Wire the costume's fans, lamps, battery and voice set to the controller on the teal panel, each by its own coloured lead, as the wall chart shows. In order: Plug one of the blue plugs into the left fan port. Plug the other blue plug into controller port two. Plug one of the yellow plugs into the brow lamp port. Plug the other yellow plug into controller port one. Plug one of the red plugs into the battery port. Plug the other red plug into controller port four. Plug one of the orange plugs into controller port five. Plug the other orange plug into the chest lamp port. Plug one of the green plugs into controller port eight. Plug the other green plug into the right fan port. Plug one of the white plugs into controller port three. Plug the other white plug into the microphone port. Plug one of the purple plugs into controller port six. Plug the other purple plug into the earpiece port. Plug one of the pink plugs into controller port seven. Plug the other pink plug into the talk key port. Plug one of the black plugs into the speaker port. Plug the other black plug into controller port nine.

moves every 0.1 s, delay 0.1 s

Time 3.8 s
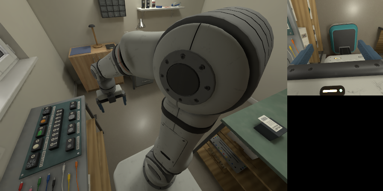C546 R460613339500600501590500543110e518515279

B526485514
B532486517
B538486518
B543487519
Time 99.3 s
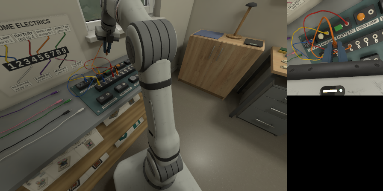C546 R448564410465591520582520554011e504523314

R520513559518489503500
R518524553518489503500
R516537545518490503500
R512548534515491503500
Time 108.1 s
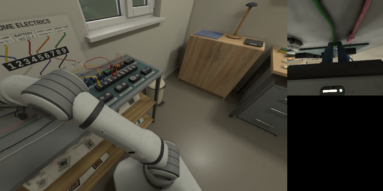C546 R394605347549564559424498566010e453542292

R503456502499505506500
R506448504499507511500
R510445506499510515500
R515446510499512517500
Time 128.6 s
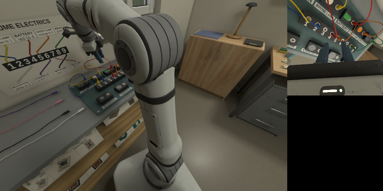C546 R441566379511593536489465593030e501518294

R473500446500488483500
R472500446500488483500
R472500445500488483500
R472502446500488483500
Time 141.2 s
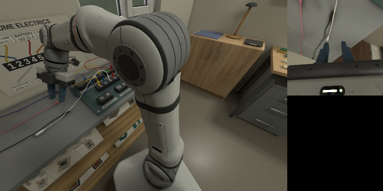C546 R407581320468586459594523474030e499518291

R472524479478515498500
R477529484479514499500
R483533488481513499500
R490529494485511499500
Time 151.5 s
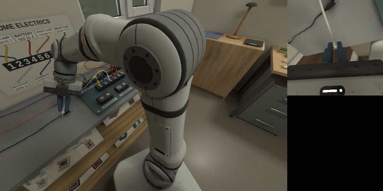C546 R420588318469587462585543530011e510515284

R529501522517484509500
R530501522517484509500
R530501523517484510500
R529501524516484510500
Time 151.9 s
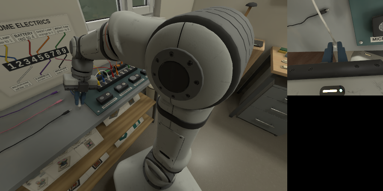C546 R432589327465590476568543560011e519515278

R529501523516484509500
R528501523517484509500
R529501523517484510500
R529501524517484510500
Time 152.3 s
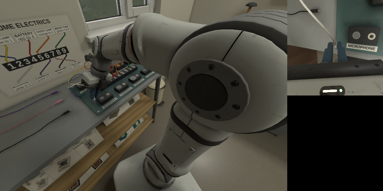C546 R444589337456589488545534583011e524515271

R528502524517484509500
R528503523517484509500
R526504523517484509500
R522506521516485509500
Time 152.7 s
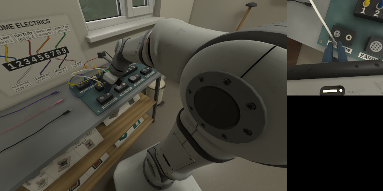C546 R457590347445583497520517597010e524515267

R509507518513487508500
R492507512510491506500
R481506507506494503500
R477504502503497501500
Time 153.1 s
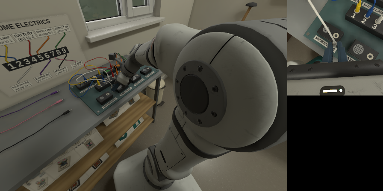C546 R458593353437578501502501600010e522515271

R481503501
R488504500
R495505500
R499506500
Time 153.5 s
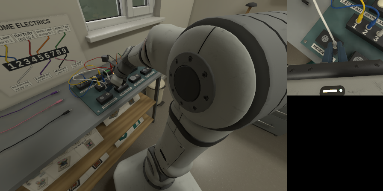C546 R451595354437577501501499600010e521515274

R500506499
R500505500
R500504500
hold
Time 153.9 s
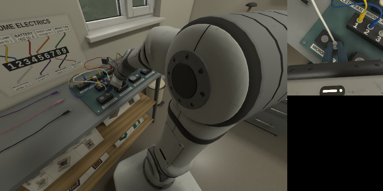C546 R451597354436577501500499600011e521515275

hold
hold
R500504500
R500507500500500499500
R500511500500500498500
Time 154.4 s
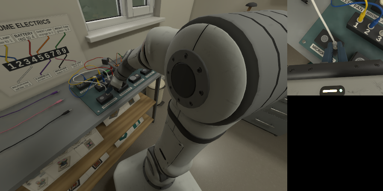C546 R451598354436577501501499600010e521515275

R500511500500500497500
R500511500500500496500
hold
R500503500499500499500
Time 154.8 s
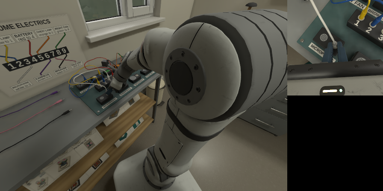C546 R451599354438578501501499600011e520515276

R500499500499500500500
R500499500500500500500
hold
hold
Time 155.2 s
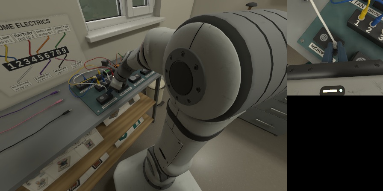C546 R451599354438578501501499600010e521515275

R500499500500500501520
hold
hold
hold
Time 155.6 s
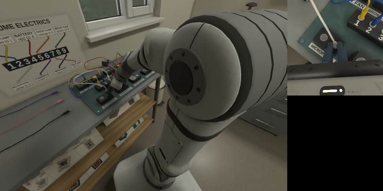C546 R451599354437578501500499600010e521515275

hold
hold
hold
R500500500
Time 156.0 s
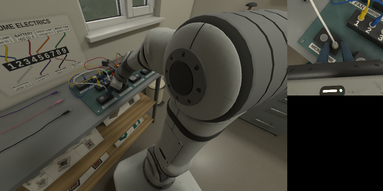C546 R451599354437578501500499600030e521515275

R500499500
R502496500
R505491500
R509480500500500499500
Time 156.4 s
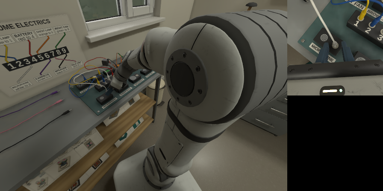C546 R452597354437578501501499600030e521515274

R510469500501499498500
R503458501504496494500
R492452501506494490500
R477454501508491486500
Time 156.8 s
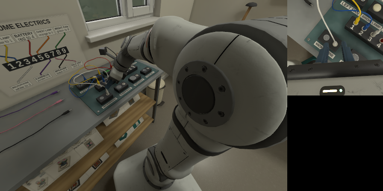C546 R453581354444583502496494600030e523515270

R464461502510489483500
R452473503511488481500
R446483503512488481500
R442492502512488481500
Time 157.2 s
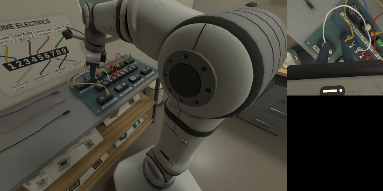C546 R434568355467594509476482595030e516515281

R441497502512488481500
R440500503512488481500
R440500503511488481500
R440500503511488481500
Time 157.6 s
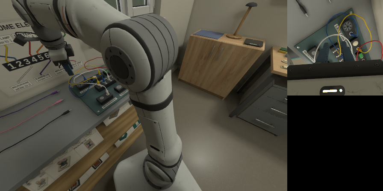C546 R409567356492597522454477586030e492520294

R440501503512487481500
R442505503512487481500
R445509503511488481500
R452516503510489483500
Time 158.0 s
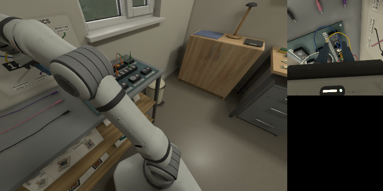C546 R385568357514591539434479572030e460538301

R459522502510490485500
R466525502509491486500
R473530502509491486500
R478534503508491486500
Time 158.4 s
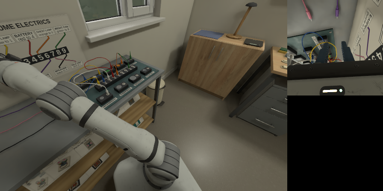C546 R369579357526581553421486560030e438563301

R482532502508492487500
R486534502507493488500
R492532502506493489500
R496526501506494491500
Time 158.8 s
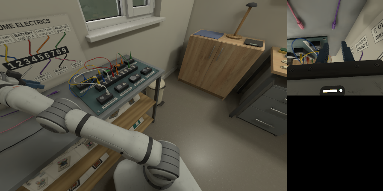C546 R363592357533569564414495550030e431572298

R495525501504496493500
R498517500503497496500
R500508500501498498500
hold
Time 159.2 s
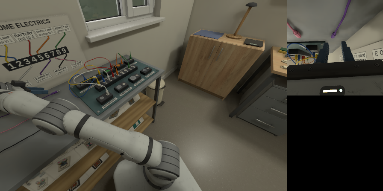C546 R362599358535564569411499545030e432572296

hold
R500500500
R501500501
R503504505
R506507510500499500500
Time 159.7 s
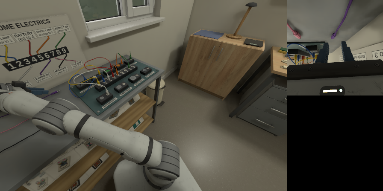C546 R362600358535564569411499545030e432571297

R508512514
R509514515500498500500
R506514511
R503511504
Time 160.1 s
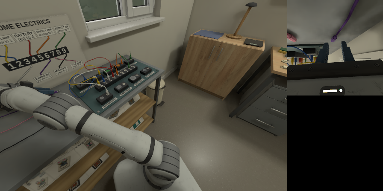C546 R365605364533564570410500544030e436565299

R500508500
R500505500
hold
hold
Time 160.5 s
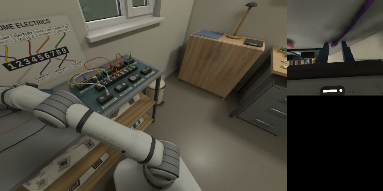C546 R366608364533564570410499543030e436565299

R500501500500500500470
hold
hold
hold
hold
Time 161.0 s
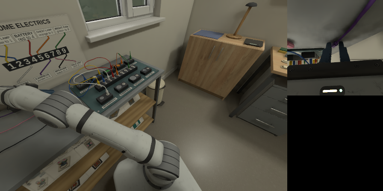C546 R366608364533563570410500543011e436565299

hold
R499500501
R500496501
R500489501499502502500
R502474500499505506500
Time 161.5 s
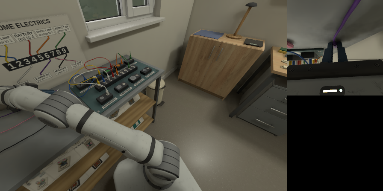C546 R366607364533564570410499544010e436566299

R504462501498508509500
R509451502497511514500
R513447504496513517500
R519446506496515518500
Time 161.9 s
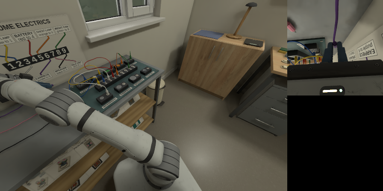C546 R368590365531571563418487555010e439562302

R524450507496515518500
R532457510496515519500
R540462511496516519500
R546472514496516519500
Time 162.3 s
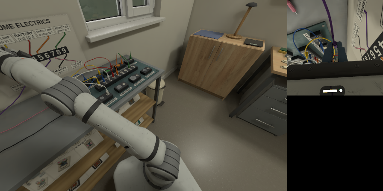C546 R380570369522582553438470573010e451548305

R549482516496515519500
R554490516496515519500
R555496516496515519500
R555500517496515518500
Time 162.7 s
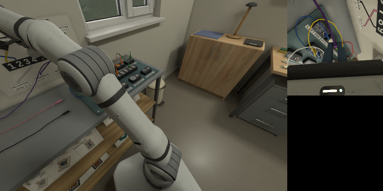C546 R401564375509589544466461586011e477528303

R555500517496515518500
R554500517496515519500
R554500517496515519500
R555500517496515519500
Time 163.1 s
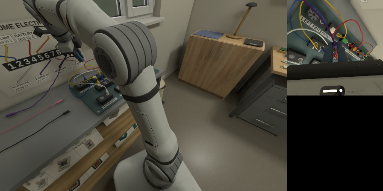C546 R424564383492592538496461592011e499519297

R555500517496515518500
R555501517496515518500
R553503517496516518500
R551508517496516518500
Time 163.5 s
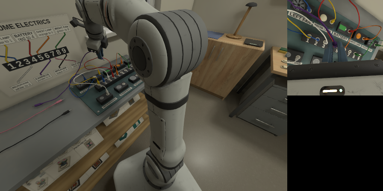C546 R448565390475590536527470592011e513516289

R548516515496515518500
R542529513496515519500
R534538511497515518500
R522545510497513515500
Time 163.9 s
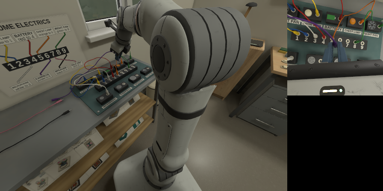C546 R467574396459583538553487584010e518515285

R509545510497510512500
R495536514498507507500
R485524517499504504500
R480512517
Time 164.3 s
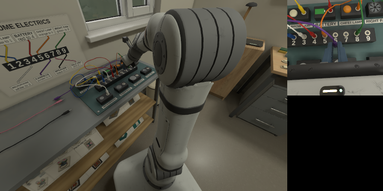C546 R469590401452578541564499577010e516516293

R483505514
R488503509
R494504505
R498506502
